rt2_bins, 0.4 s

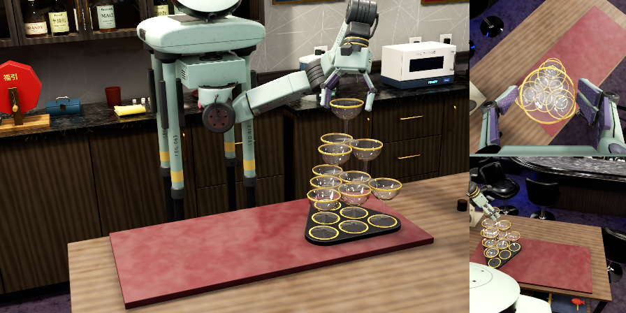R 730 200 354, 29 -31 -91, -73 -69 0, 101. Base. Camera 1957 -476 714, -90 27 -33, 30 95 -5

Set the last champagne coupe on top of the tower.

0 126 127 140 128 128 128 1 128 128 128
